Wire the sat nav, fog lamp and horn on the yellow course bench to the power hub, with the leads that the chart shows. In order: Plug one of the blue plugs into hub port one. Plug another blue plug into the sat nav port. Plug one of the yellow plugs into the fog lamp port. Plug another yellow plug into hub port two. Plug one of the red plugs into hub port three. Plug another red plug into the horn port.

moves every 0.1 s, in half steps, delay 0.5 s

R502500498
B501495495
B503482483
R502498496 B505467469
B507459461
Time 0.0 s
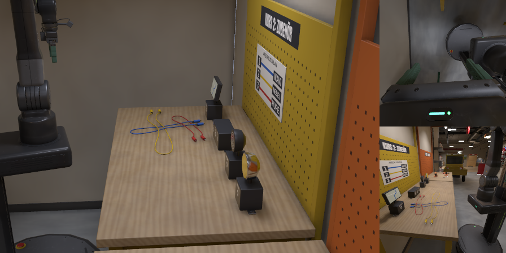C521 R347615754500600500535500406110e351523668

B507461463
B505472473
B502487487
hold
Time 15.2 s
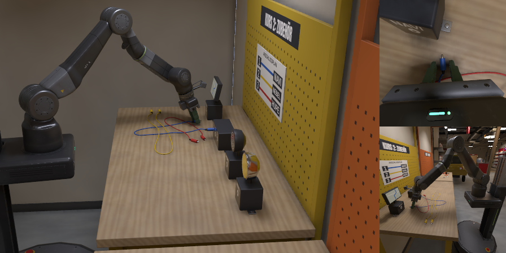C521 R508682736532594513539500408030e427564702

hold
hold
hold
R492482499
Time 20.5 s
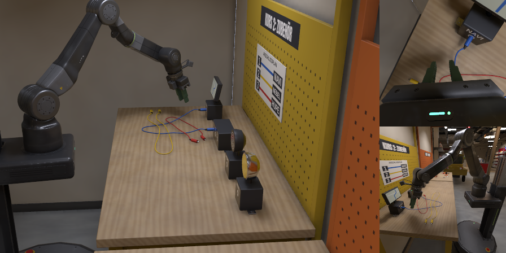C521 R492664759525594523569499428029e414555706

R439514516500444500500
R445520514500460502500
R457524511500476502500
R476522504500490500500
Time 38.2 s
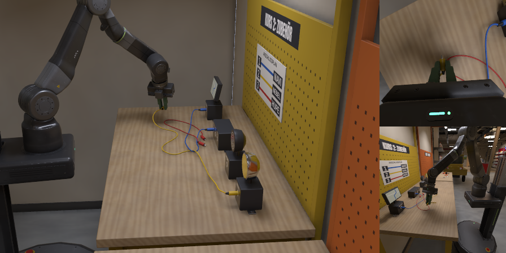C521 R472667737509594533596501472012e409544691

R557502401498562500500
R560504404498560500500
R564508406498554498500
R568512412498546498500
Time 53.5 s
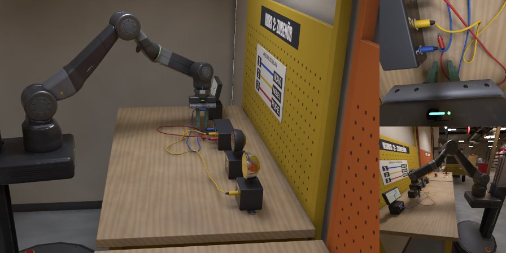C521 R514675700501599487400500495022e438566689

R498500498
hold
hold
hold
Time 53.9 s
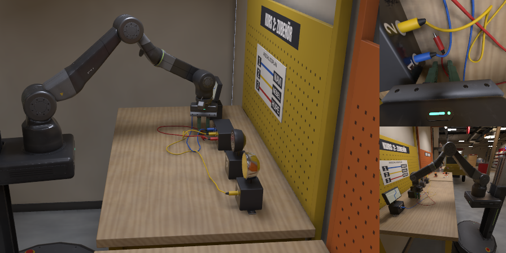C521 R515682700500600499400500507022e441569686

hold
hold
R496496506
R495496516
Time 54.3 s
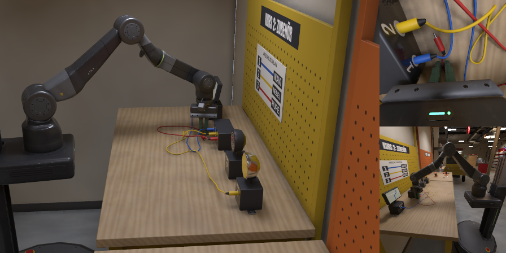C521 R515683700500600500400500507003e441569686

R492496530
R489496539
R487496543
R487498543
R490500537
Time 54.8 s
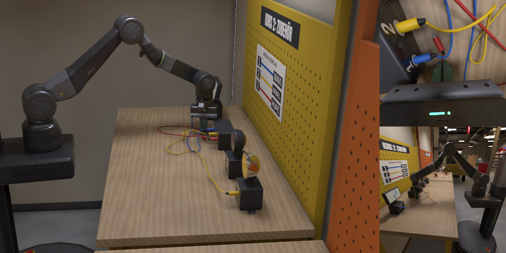C521 R515682700500600500400500507003e441569687

R492500528
R495500520
R495500510500500500519
R498500502
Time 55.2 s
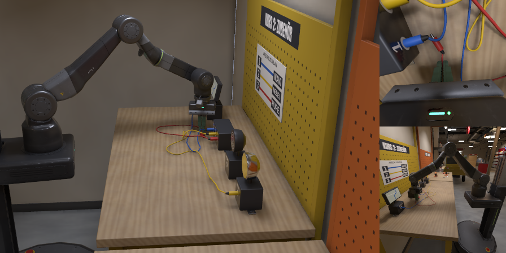C521 R513682708500600500400500507003e439569691

R498498500
hold
hold
hold
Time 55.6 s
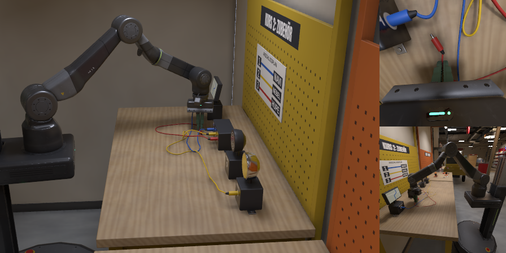C521 R512682715500600500400500507003e438570694

R498498498500500500508
R498488498
R498478496498498500500
R499466486490488499500
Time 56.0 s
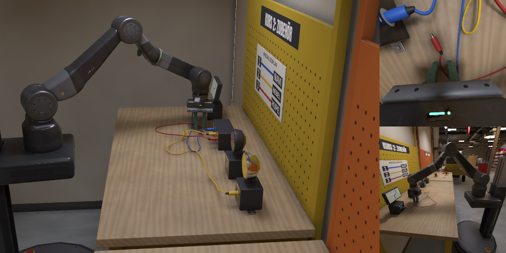C521 R512682716500600500400500507022e438571695

R498460476478478499500
R496466466470470498500
R497478460466464498500
R501486460468468496500
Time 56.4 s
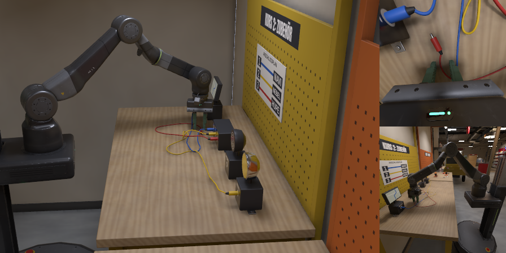C521 R511681716500600500400500507030e438570695

R500488466474476494500
R498492476484484497500
R497494486494492498500
R499496492
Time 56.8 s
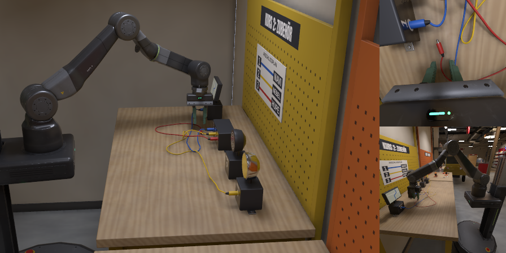C521 R511674711502599485400501492030e435567695

hold
R498500498
hold
hold
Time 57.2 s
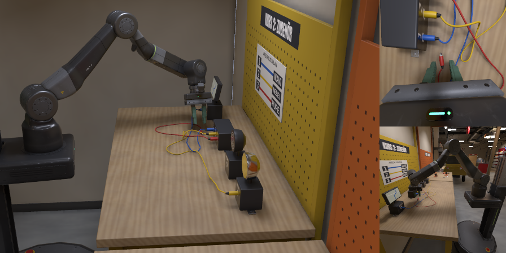C521 R511672704509594468404500472030e433566697

hold
R502504498
R504512498500498500500
R504524498
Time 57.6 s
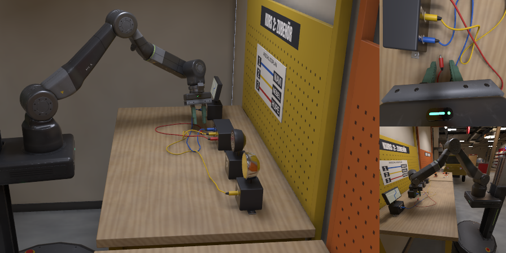C521 R511672703510594468404500471030e433565696

R504532500500498500500
R502532500500498500500
R500526498
R498518498
R498510498
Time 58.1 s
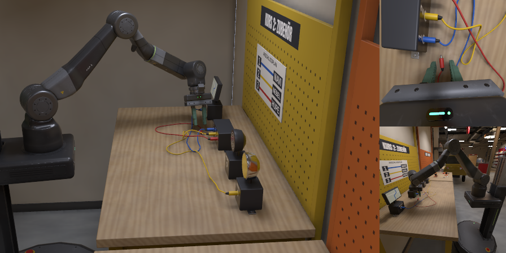C521 R512673703510594468404500471030e434567696

R498504500
hold
hold
R498496498500500500470
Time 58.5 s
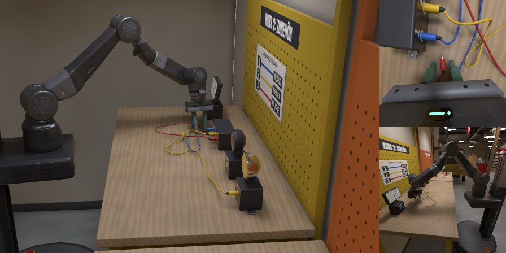C521 R513680703510594467405500470030e436570698

hold
R500498498
hold
hold
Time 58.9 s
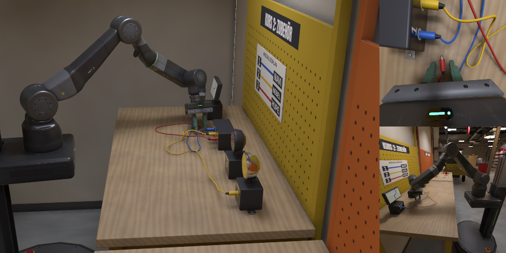C521 R513682703510594468405500470030e437571698

hold
hold
hold
R490482497
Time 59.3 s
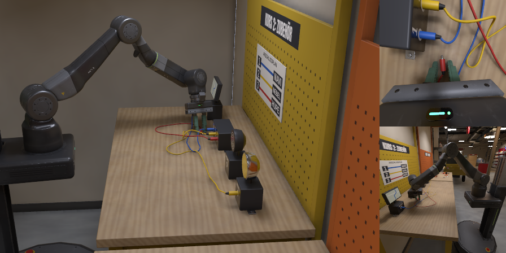C521 R513682703510594467405500470012e437571698

R483460491
R472432474500498500500
R467418452500494500500
R473424424500480500500
R484444401500466500500
R497468390500456500500
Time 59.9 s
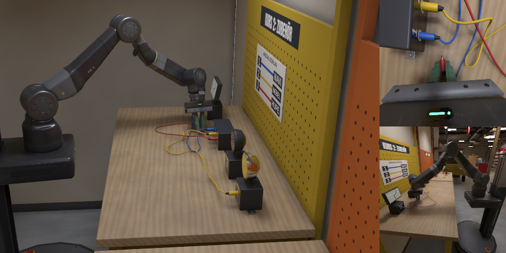C521 R512679703510594467405500470011e436570698

R503486388500450500500
R507496388498446500500
R509502390498446500500
R511506390500448500500
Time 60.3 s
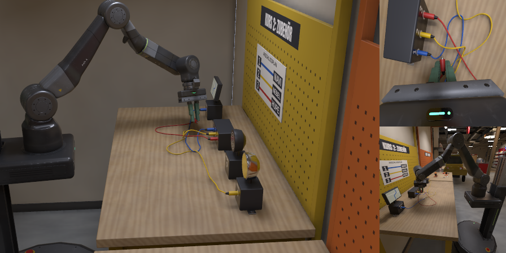C521 R506663690514594469409500459011e427556689

R511508390500448500500
R511508390500446500500
R511508390498446500500
R511508392498448500500
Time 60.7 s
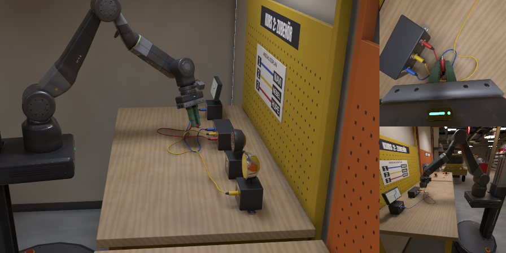C521 R507661665525594477431500427011e423547674

R515512395500448500500
R523518395500452500500
R530522402498462500500
R535528424498476500500
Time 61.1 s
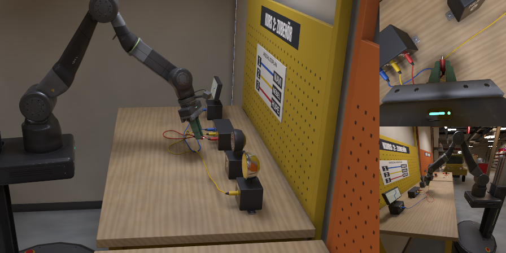C521 R511663641532594489466501406011e424545659

R537528450
R532522476
R521514491
hold
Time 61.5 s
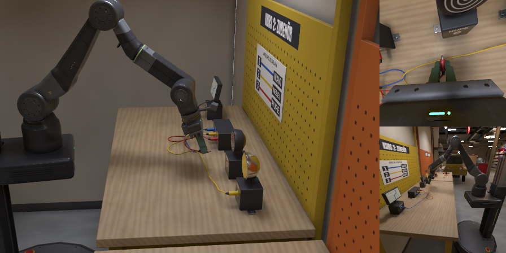C521 R515667617534594501502501400011e429549644

R500500502
hold
R498498502500498500500
hold
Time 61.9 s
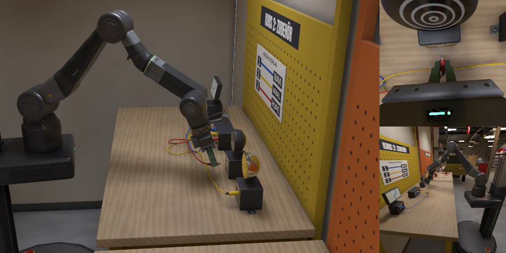C521 R523673607533594503509500400011e437558636

hold
hold
hold
R498498504
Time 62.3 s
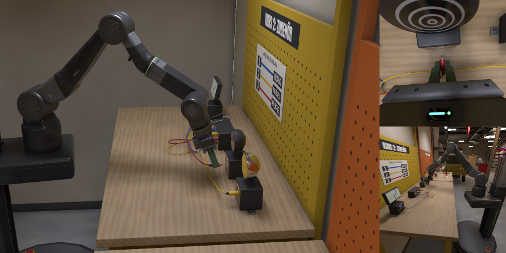C521 R524673607533594503509500400011e438559636

hold
R498498504
hold
hold
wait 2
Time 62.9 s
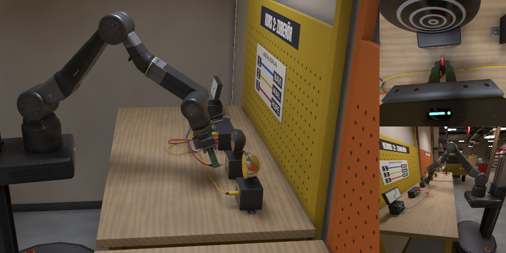C521 R524673607533594504510500400011e438559636

hold
R506498502
R514498503
R516498503
R514496503
R512496503500500498500
R512498503
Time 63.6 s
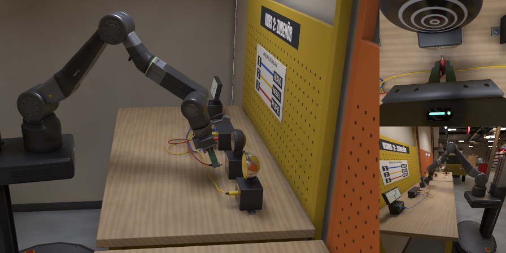C521 R524673608533594504510500400011e438559636

R514498503
R516498503
R520498503
R522498503
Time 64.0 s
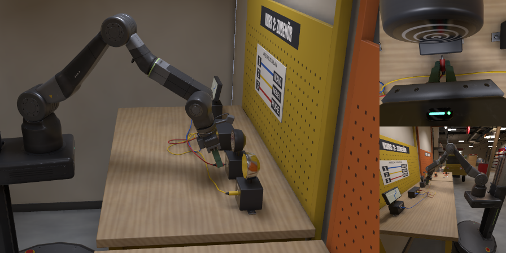C521 R528673608533594504510500400011e440561636

R518498503
hold
hold
R504498502
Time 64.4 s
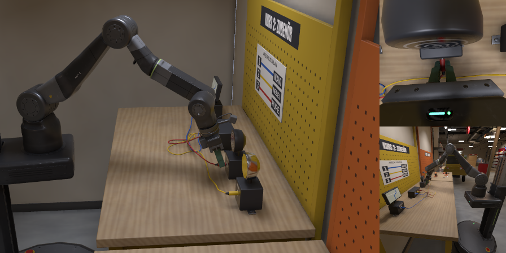C521 R529673608533594504510501400011e442563636

R496498500
R494498502
hold
hold
R496498502500500500519
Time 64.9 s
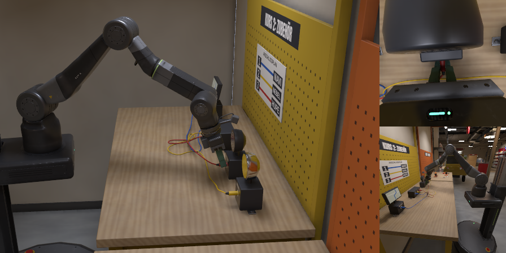C521 R530673608532595504510501400011e442564636

hold
hold
hold
hold
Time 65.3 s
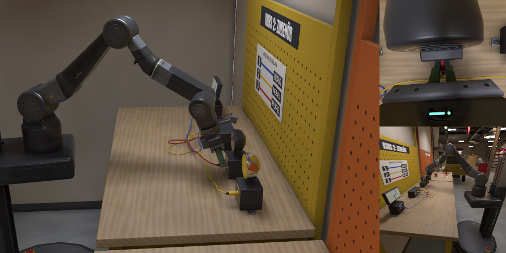C521 R530673608534594503510500400011e442563636

hold
R494490502500500500529
R486474501
R470450498
R452426497
R436414496
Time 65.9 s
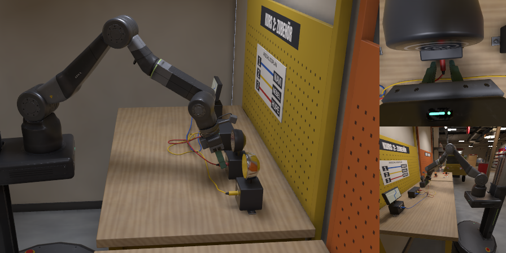C521 R530673608534594504510500400030e441563636

R426414493
R428426493
R438440496
R454458499
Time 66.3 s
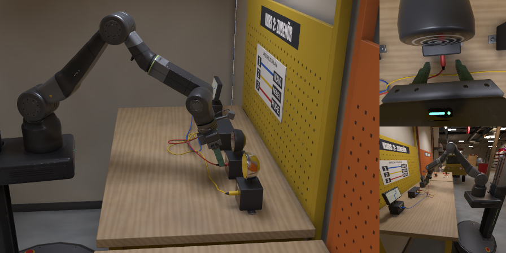C521 R527668608534594504510500400059e437558637

R470474500
R484486501
hold
R498496500
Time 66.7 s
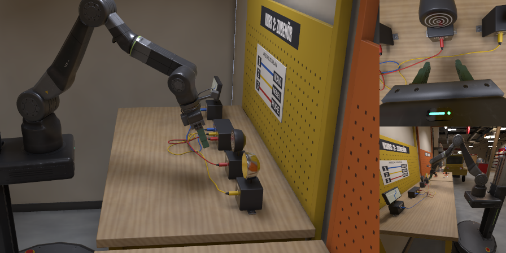C521 R512650606535594503510500400059e421544638

hold
hold
hold
hold
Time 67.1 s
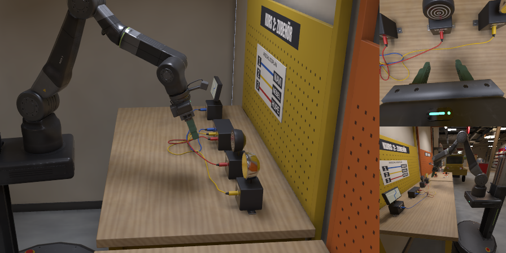C521 R505644606534594504510500400059e414539638

hold
hold
hold
hold
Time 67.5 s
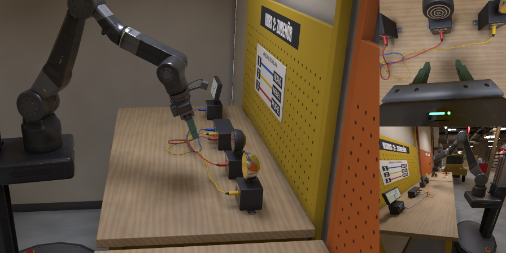C521 R505643606534594504510500400059e414539638

R496498502
hold
hold
R498498502
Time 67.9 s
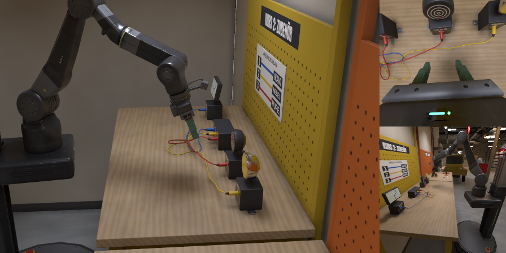C521 R505643606534594504510500400059e414539638

hold
hold
hold
hold
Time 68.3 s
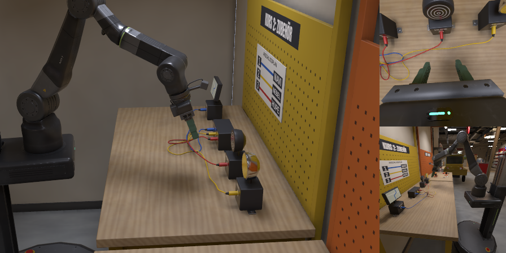C521 R505643606534594504510500400059e414539638

done
